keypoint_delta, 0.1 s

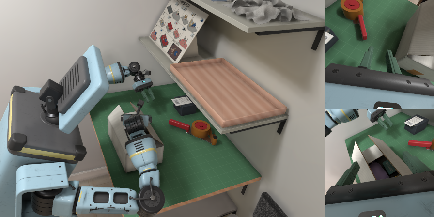R -67 801 1053, -2 46 89, 100 -1 2, 110. L -8 889 1346, 52 61 -60, -75 0 -66, 32. Base. Camera 1861, 4 58 82, 100 -7 0

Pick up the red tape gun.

R466506538535502516533501476 L538522474512500500527499539 B500500500
